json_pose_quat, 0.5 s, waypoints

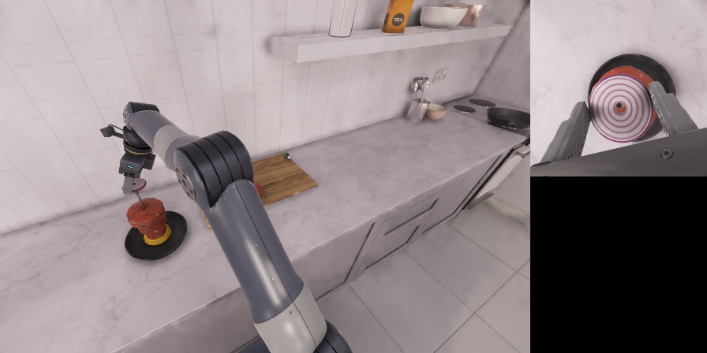R 647 239 268, 15 41 -90, 94 -35 0, 62. Base. Camera 18 115 701, 69 -36 -63, -46 -89 0
{"arm": {"position": [0.647, 0.239, 0.268], "rotation": [0.130, -0.801, -0.554, -0.184], "gripper": 0.062}, "base": [0.000, 0.000, 0.000]}

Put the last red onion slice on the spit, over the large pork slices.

{"arm": {"position": [0.645, 0.243, 0.264], "rotation": [0.131, -0.801, -0.554, -0.184], "gripper": 0.060}}
